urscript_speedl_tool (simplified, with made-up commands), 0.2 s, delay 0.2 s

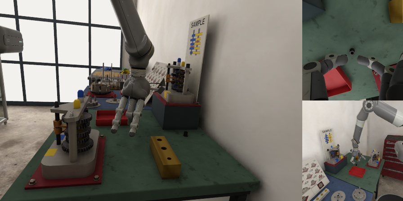R -43 256 648, 0 100 -1, -22 -1 -98, 21, tips 0 -23 157, 30 124 158, 0 21 160, -30 124 157. Base. Camera 300, 2 25 97, 100 -8 0

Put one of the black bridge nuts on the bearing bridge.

speedl(in_tool([-0.001, 0.000, 0.062, 0.00, 0.00, 0.00]), a=5)
rq_move(220)
set_thumb([0.000, 0.000, 0.000])
set_index([0.000, 0.000, 0.000])
set_middle([0.000, 0.000, 0.000])
set_ring([0.000, 0.000, 0.000])
set_base([0.000, 0.000, 0.00])
